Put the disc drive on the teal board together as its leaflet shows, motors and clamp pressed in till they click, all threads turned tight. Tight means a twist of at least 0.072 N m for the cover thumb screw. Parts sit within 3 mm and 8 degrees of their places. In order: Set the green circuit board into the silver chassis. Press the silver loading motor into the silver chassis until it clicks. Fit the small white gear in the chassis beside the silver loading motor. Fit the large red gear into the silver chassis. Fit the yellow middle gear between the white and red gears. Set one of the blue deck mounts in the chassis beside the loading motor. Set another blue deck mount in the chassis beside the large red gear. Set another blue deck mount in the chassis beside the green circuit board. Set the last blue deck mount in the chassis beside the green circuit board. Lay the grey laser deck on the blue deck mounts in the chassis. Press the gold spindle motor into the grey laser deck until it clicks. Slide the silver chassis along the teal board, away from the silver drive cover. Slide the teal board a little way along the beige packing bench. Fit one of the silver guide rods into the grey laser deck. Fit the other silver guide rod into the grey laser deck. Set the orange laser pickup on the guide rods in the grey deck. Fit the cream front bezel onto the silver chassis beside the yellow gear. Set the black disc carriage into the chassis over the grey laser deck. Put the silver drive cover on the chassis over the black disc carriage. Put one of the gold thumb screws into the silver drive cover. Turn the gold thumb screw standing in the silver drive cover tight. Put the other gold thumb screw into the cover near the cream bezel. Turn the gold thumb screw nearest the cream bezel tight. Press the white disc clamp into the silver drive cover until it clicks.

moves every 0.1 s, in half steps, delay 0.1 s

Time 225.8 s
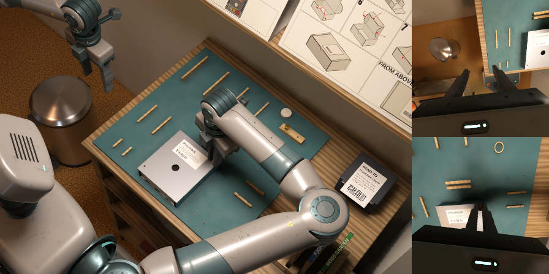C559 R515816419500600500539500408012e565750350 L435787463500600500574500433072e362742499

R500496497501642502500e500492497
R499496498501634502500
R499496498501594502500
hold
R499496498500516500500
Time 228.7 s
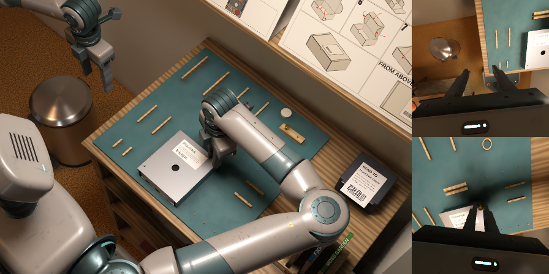C559 R514816418500600501558501419018e565750350 L435787463500600500574500433072e362742499

R500498497502358499500
R500498497500358497500
R499498498500358500500
R499500498499358498500
R499500498500358500500e498504504
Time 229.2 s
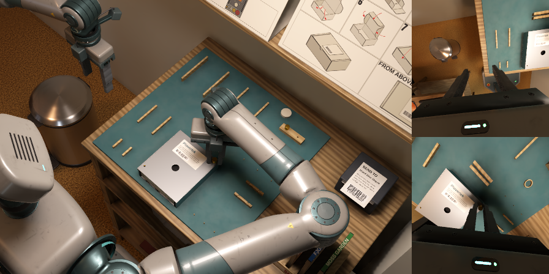C559 R514816418500600500599500511018e565752350 L435787463500600500574500433072e362742499

R499498498502358499500
R500498497502358499500
R500498497502358499500
R500498497500358500500
R502498499500358500500e502506499
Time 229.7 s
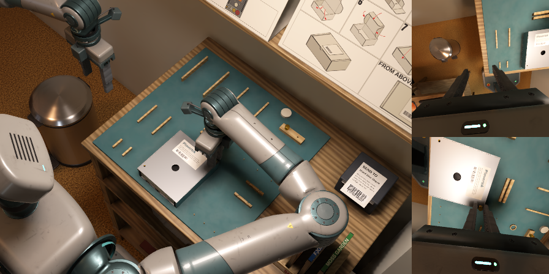C559 R514816418500600500538500592018e565753350 L435787463500600500574500433072e362742499

R500498500500358500500
R499498498502358499500
R499500498502358499500
R500498497503360500500e500500497
R500498497500360500500
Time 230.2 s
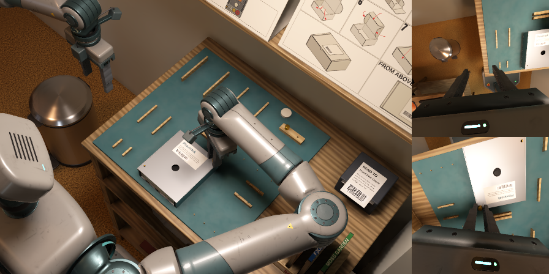C559 R514816419500600500438500578018e565754350 L435787463500600500574500433072e362742499

R500498497500358500500
R499498498500358500500
R499498498500358500500
R499498498503384500500
R500498497501428502500
